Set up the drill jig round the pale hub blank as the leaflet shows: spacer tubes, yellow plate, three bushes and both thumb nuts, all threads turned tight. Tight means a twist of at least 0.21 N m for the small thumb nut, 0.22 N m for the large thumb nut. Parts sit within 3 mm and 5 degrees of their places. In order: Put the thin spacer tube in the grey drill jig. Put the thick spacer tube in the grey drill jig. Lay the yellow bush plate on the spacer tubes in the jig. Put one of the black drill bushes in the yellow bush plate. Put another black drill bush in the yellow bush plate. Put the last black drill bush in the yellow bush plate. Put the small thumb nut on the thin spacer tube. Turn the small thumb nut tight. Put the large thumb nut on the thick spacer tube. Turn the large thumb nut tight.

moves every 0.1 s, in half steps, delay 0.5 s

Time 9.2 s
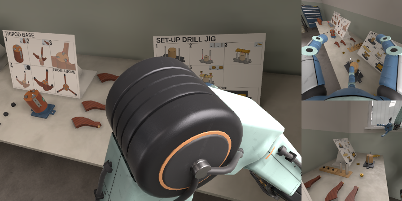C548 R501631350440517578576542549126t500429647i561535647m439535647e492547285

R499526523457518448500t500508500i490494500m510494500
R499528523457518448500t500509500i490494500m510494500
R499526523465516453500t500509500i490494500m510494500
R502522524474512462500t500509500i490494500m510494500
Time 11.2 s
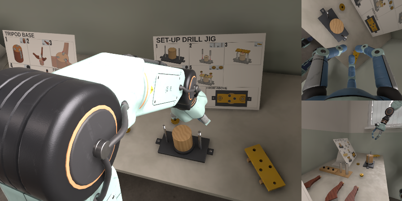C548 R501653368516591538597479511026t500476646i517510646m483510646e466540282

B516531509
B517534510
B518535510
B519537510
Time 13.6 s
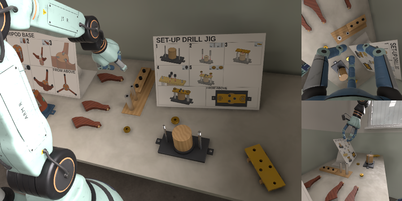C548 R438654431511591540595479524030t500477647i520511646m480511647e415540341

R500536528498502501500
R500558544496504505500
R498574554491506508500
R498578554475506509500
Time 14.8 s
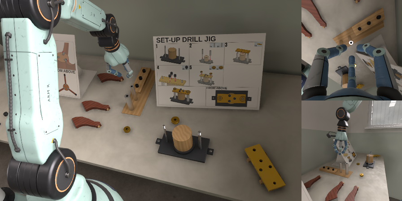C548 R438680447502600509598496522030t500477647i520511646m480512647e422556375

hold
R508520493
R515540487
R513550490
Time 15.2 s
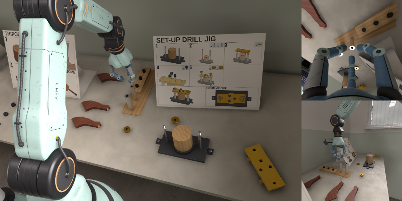C548 R437688448500600500598500520030t500477647i520511646m480512647e425566385

R506550494
R503540496
R502526499
R500512500
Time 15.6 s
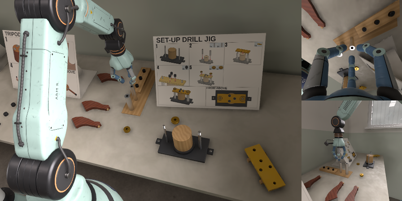C548 R439691447500600500598500520030t500477647i520511646m480512647e425566386

R500504500
hold
hold
Rt500505500i497498500m504498500
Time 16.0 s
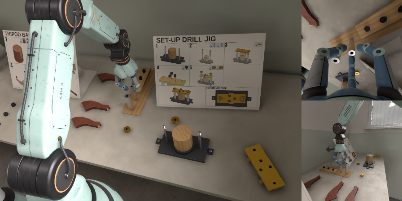C548 R440701446500600500598500520030t500477647i520511646m480512647e427571390

hold
Rt500505500i496498500m504497500
Rt500505500i496498500m504497500
Rt500505500m504497500
Rt500505500i496498500m505498500
Rt500503500i496498500m505497500
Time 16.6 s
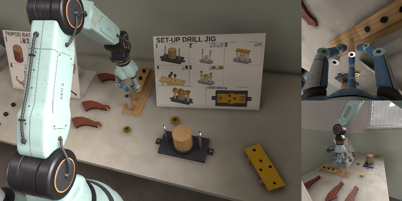C548 R440702446500600500598500520028t500478647i519511646m481511647e427572390

Rt500501499i499500500m501499499
Rt500505497i495497497m506496496
Rt500509495i490494494m511493493
Rt500512494i487492492m515491491
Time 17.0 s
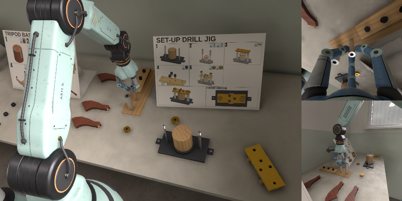C548 R440701446500600500598500520017t500485647i515509646m485508647e427572390

Rt500511495i488493493
R500498500t500509496i490495495m512493493
R500494500t500507497i492496496m510494495
R500486500
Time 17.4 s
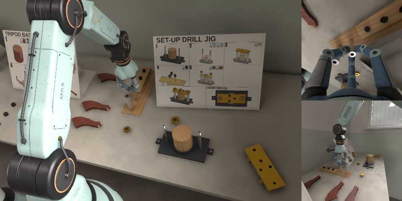C548 R440701446500600500598500520014t500487646i514508646m487508647e427572390

R500476500
R500468500
R500458500
R504444495502502499500
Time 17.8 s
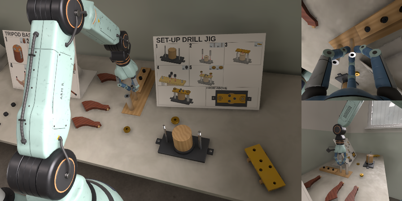C548 R440701446500600500598500520012t500488646i513507646m487507646e427572390

R509426488505506497500
R521418468514510497500
R538424444524514493500
R549434424532520491500
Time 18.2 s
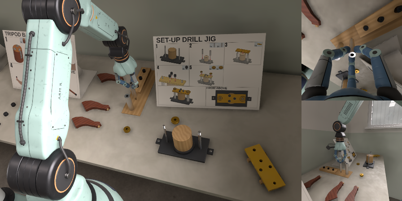C548 R440696446500600500598500520012t500487646i513507646m487508647e427569388

R551446411533522489500
R552456404526524490500t500508496i491496495m512492493
R553460399517526493500t500509496i489495495m513492493
R552464397500526500500t500510495i488494494m514491492
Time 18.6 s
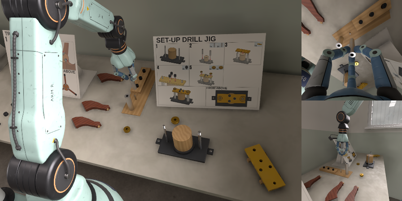C548 R444680441502600509599496515012t500487646i513507646m487508647e425559377

R550468401482524508500
R549472404472524516500m515491491
R551474403467522519500
R549486408470520519500
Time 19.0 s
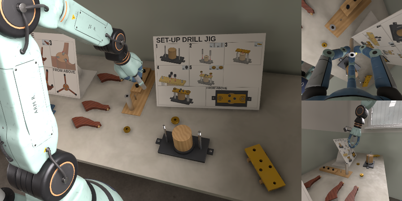C548 R455668422513595529599488496012t500487646i513507645m487507647e422544354

R542504416477516516500
R531524437483512510500
R517540465490508506500
R508536486
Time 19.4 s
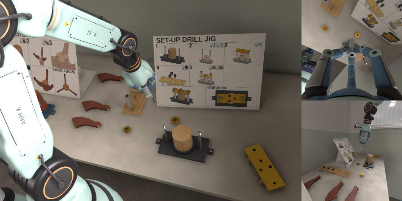C548 R466661400510598516597494479012t500488646i512507646m487507647e419540341

R503518496
R500504500
Rt500508496i491495495m513493493
Rt500507497i493497497m511494495
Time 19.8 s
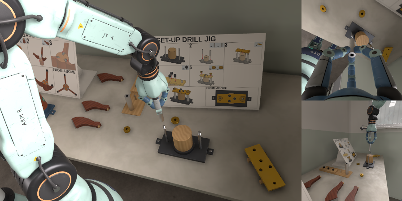C548 R474663384500600501595500469012t500487646i512507646m487507647e423541341

R501502502m511494494
R500504504
R499506507i493496496
R498508508
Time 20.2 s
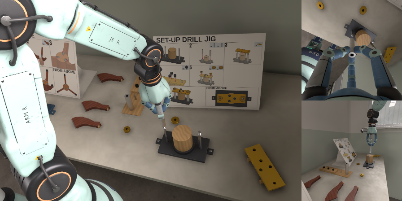C548 R474667383500600500595500468012t500487646i512507646m487507647e426542344

R498508508
R499506507
R500506504
R499508503
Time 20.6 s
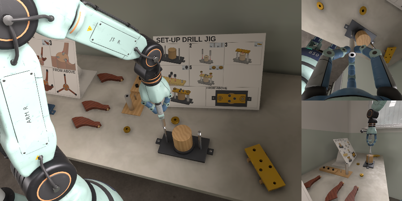C548 R474667384500600500595500468012t500487646i513508646m487507647e426542345

R498510501
R500508500
R500508500
R500508500
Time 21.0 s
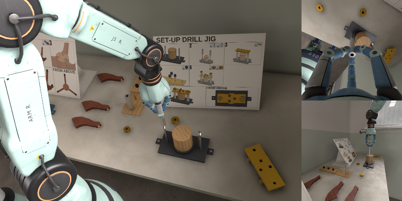C548 R474669385500600500595500468012t500487646i513507646m487507647e428543346

R500506500
hold
hold
R500500500
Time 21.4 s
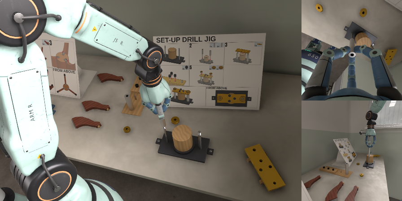C548 R474671385500600500595500468012t500487646i513507646m487507647e429543347

hold
R500514500
R501538502
R500560504
R499574503t499508496i492496496m512493493
R501580502t499509496i490495495m513492493
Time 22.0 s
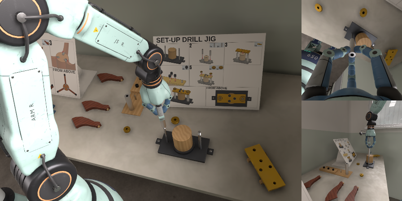C548 R474672385500600500595500468012t500487646i513507646m487507647e429544348

R500580500t499510495i489495494m514491492
R500566500t499510495i489494494m515491491
R501544502t499510495
R500524500t499510495
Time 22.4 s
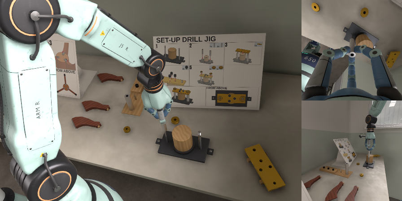C548 R474680386500600500595500468012t500487646i513507646m487507647e434547352

R498510501t499510495
hold
hold
R501500502500498500500t499507497i492495496m511493494
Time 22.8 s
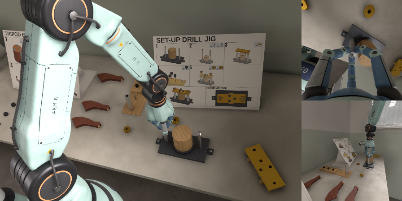C548 R474696386500600499595500468012t500488646i512508645m487507647e444555362

R501500502500496500500t500502499i497498499m504498498
Rt500499500i501501500m499501500
R500498500500502500500t500497500i503502500m498502500
R500492500500504500500t500495500i505503500m496502500
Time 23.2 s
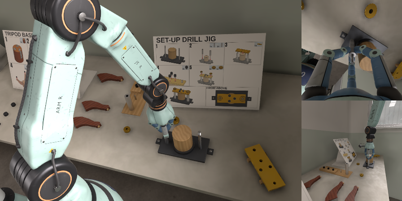C548 R474699386500600500595500468012t500488646i512508645m487507646e445557364

R500486500t500487499i511506500m491505499
R500474500t500489500i507504501m493504500
R500462500i505502501
R499450498
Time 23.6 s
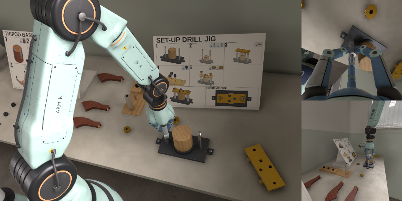C548 R474699386500600500595500469015t500487646i513508646m485508647e445557364

R497442499
R492434509502498499500
R483434523503494498500
R464452546508490493500
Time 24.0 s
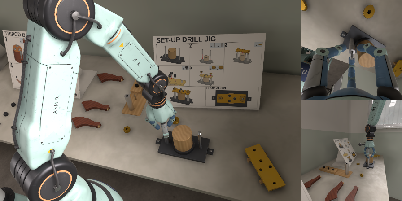C548 R474695386500600500595500468034t500475646i521513646m478512646e443555362

R446476567513488490500
R437496579519486489500
R434508586524484489500
R428514589518482492500
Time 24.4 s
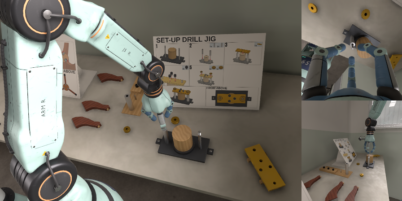C548 R473682387501600501595499469036t500474646i522513647m477513647e435548354

R428516591509480500500
R428518589494480506500
R431520585481482511500
R438532577476486511500
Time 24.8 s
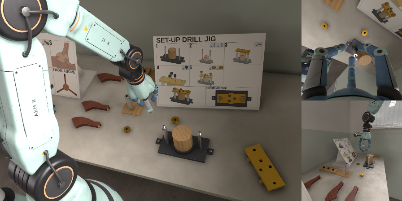C548 R461677402508599512597495478036t500474646i522513647m477513647e427545352

R447542564478490510500
R468546541485492506500
R487542517
R496526505
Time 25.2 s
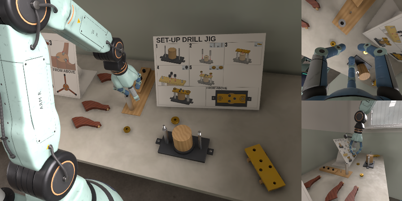C548 R446681422506599514600495492036t500474646i522513647m477513647e424548361

R498510501
R500502500500500500500
hold
hold
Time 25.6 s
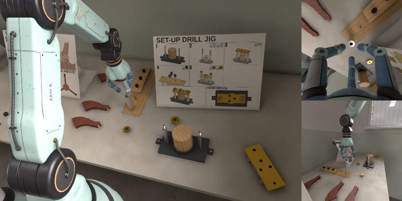C548 R436690433500600500600500500036t500474646i522513647m477513647e424558377

R502524499
R502546499
R500546500
R500532500
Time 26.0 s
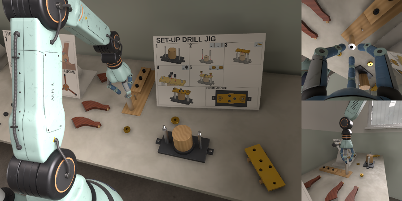C548 R436692433500600500600500500036t500474646i522513647m477513647e424560380

R499516498
hold
R500500500
hold
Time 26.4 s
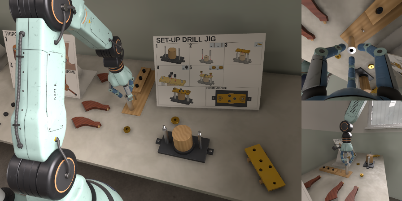C548 R436698433500600500600500500036t500474646i522513647m477513647e425563383

Rt500504500i496498500m505498500
hold
Rt500504500i496497500m505497500
Rt500504500i495497500m505497500
Rt500504500m505497500
Rt500504500i495498500m505497500
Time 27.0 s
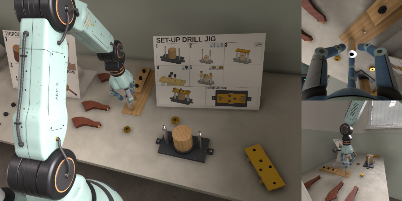C548 R436701433500600500600500500036t500474646i522513647m477513647e425566385

Rt500504501i495497500m505497500
Rt500501499i497498498m503498498
Rt500505497i492496495m508495495
Rt500509495i488493492m513492492
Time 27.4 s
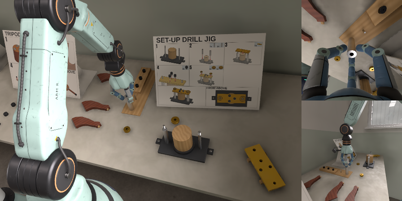C548 R436701433500600500600500500026t500479646i518510647m482510647e425566385

Rt500511495i487493493m514492492
R500496500t500509496i490494495m511494494
R500490500t500507497i492495497m509495496
R500480500
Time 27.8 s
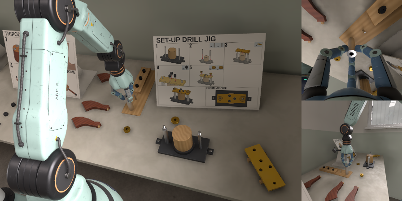C548 R436701433500600500600500500020t500481647i515509648m485509648e425565385

R500472500i492495496
R500462500
R501452497t500508496i491494494m510493494
R507438492503506501500t500509496i489493494m512493494
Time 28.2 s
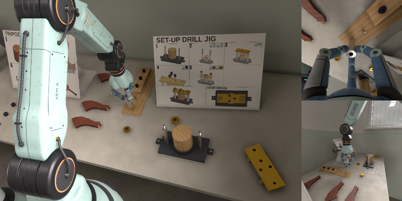C548 R436701433500600500600500500018t500482646i514508646m486508646e425565385

R517424486508514498500t500511495i488492493m513492492
R535420469516524496500m513492493
R551424453525532495500i489492494
R563436444531538494500
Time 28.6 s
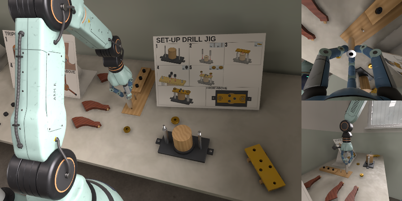C548 R436695433500600500600500500018t500482646i514508646m486508647e425562382

R568446441532540491500
R570454437527542491500
R573458434525546495500
R576464432518548499500
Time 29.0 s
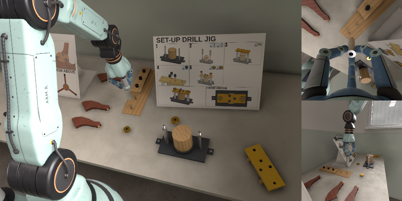C548 R440680429502600507599499489017t500482646i514508646m486508646e423552368

R581470431508550502500
R582476430499550507500
R583480428492550511500
R581486429487548517500
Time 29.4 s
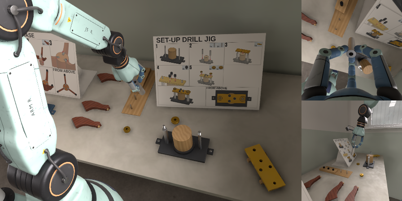C548 R455667417513595527592499460017t500482646i514508646m487508646e421542348

R582492430481544522500
R582498430477542524500
R581504431478540526500m511491493
R576518434481536522500
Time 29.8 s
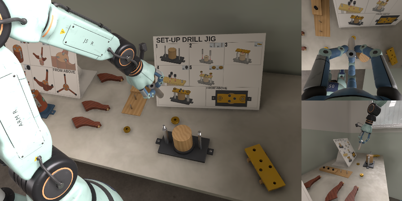C548 R472660402521593529571506429017t500482646i514508646m487508646e418539338

R565534445487528517500
R542544465492518509500
R519542485496508505500
R504526495497504502500
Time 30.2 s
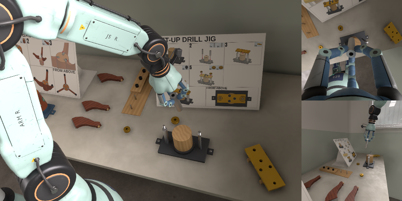C548 R489658387513598512542506410017t500482646i514508646m487508646e425541341

hold
hold
R500500500
hold
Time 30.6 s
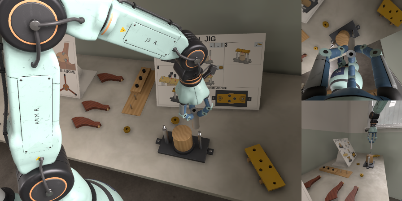C548 R502664375501600501522501402017t500482646i514508646m486507646e440546346

R504502503
R505504504
R505506504
R505506504
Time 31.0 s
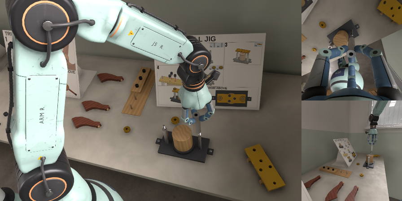C548 R503668374500600500520500402017t500482646i514508646m486507646e442548347

R505506504i490491494
R504506503
R503506501
R501506502
R500506500
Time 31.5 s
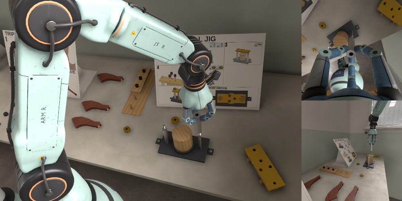C548 R504669375500600500520500402017t500482646i514508646m486507646e443548348

R500508500
R500508500
R500506500
R500504500
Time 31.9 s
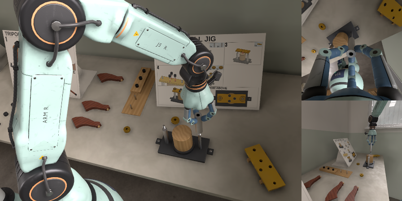C548 R504670375500600500520500402017t500481646i514507646m486507646e445549349

hold
hold
hold
R502524499
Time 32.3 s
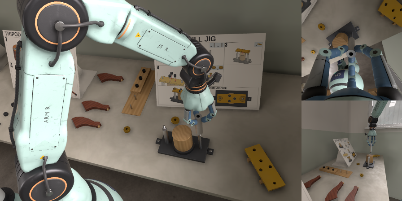C548 R504672375500600500520500402017t500481646i514507646m486507646e446550349

R501552497
R500572500m510491494
R500578500
R500578500502500499500
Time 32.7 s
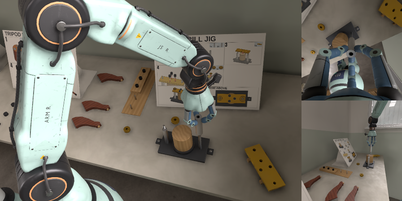C548 R504672375500600500520500402017t500481646i514507646m486507646e446550349

R500574500
R501556502
R501534502
R500514500
